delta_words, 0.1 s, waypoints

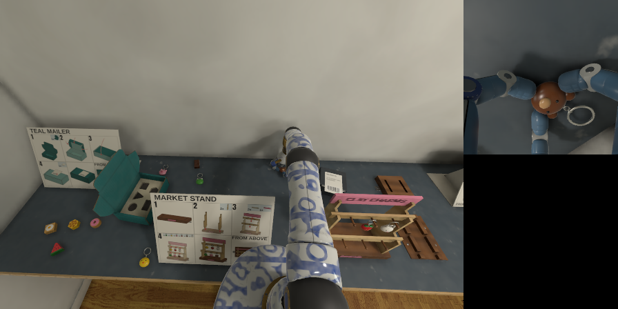R 273 848 634, 0 100 -8, -6 8 99, 30, tips 0 -14 131, 25 13 132, -24 13 131. Base. Head 2 48. Camera 1608, 0 74 67, 100 0 0

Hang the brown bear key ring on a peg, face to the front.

R right 0 ccw 1 close 15t500501499i496499498m505499498 B500500500
